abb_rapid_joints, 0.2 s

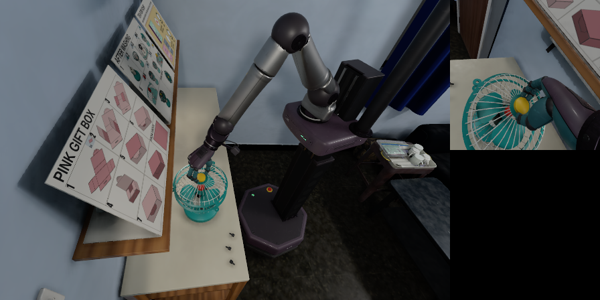R joints -6 48 -10 106 -59 -21 46, 580 43 249, 1 1 -100, 94 33 2, 35, tips 15 21 124, 24 71 125, 6 71 125, -10 42 56, -22 42 51. Torso joints 896. Base. Camera 730 540 957, -30 -62 -73, -93 37 8
MoveAbsJ [-6.1,47.9,-9.5,106.2,-58.7,-21.0,45.9], vmax, fine, tool0;
g_MoveTo 34.7;
Set_thumb [15.1,21.4,124.1];
Set_index [24.1,71.2,124.9];
Set_middle [6.1,70.9,124.8];
Set_ring [-10.3,42.0,56.3];
Set_little [-21.8,41.7,51.0];
Set_torso [896.1];
Set_base [0.0,0.0,0.0];

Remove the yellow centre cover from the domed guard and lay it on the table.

MoveAbsJ [-5.2,47.1,-9.6,106.8,-59.2,-20.8,46.4], vmax, fine, tool0;
g_MoveTo 20.1;
Set_thumb [16.0,30.5,122.5];
Set_index [23.6,67.9,124.2];
Set_middle [6.0,67.6,123.9];
Set_ring [-10.5,42.2,56.1];
Set_little [-21.2,40.9,51.6];
Set_base [-0.1,0.2,0.0];
